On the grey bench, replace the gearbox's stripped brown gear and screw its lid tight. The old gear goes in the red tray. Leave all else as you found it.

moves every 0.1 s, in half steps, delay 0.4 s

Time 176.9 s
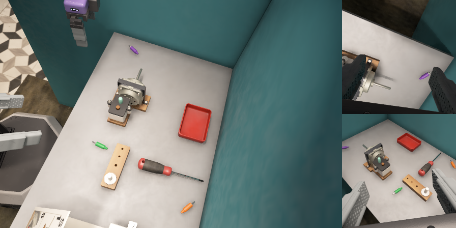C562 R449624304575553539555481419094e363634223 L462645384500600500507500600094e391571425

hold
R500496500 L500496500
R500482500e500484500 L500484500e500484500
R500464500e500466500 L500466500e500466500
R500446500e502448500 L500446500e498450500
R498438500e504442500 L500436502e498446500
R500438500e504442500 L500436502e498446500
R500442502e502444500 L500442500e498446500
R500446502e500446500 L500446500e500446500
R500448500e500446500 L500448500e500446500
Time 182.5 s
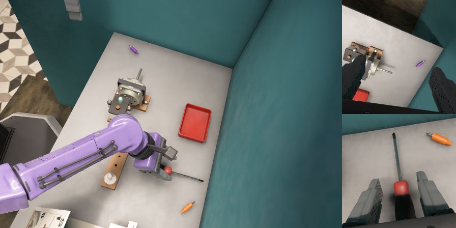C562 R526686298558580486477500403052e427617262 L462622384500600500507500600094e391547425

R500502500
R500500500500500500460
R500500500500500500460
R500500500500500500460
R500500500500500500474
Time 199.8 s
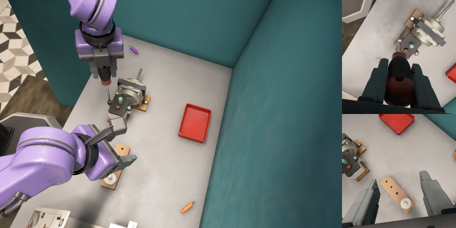C562 R494641296545581537564500423060e398608233 L479640345500600500600500499033e432578414

L500508500500470500500
L500504498500414500500e488478486
L502502498500378500500
L502502498500366502500
L504502500500364502500e475464473
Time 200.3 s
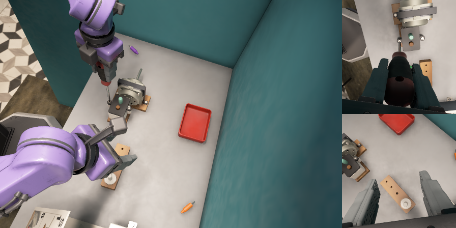C562 R494641296545581537564500423060e398608233 L479641345500600500585500448033e435583417

L504502500502364500500
L504502502502364500500
L502502502502362500500e473468469
L502502502502362500500
L502502504502362500500
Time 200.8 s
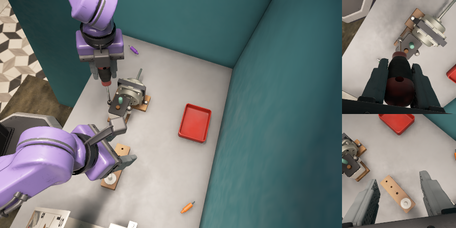C562 R494641296545581537564500423060e398608233 L479641345500600500592500538033e430575412

L502502504502364500500
L500502504502364500500e471478465
L500502504502364500500
L500502504502362500500
L500502506502362500500
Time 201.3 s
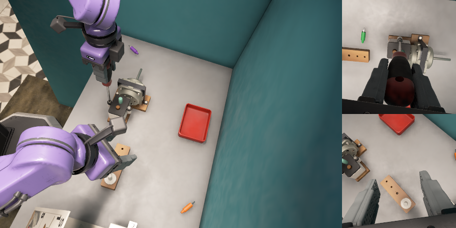C562 R494641296545581537564500423060e398608233 L480641345500600500516500599033e424569405

L498502504502370500500
L498502504502408500500
hold
hold
L500502502502498500500
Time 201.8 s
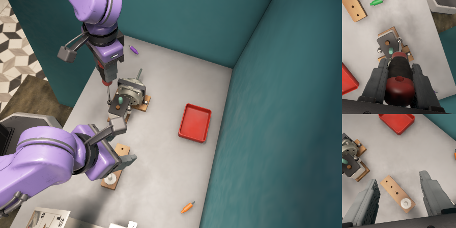C562 R494641296545581537564500423060e398608233 L480641346500600499425500566032e417565397

hold
hold
L500498500
L500492500502510500500
L500492500500546500500e515504519
